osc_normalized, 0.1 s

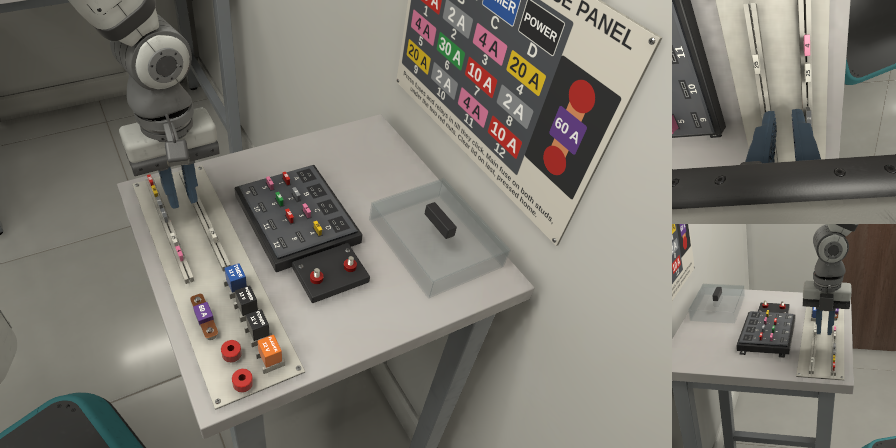R 432 -58 60, 0 -1 -100, -95 33 -1, 15. Camera 153 -598 626, 51 46 -73, 70 -71 5

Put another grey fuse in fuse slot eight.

[-0.030, 0.029, -0.023, 0.000, 0.000, 0.000, 0.72]
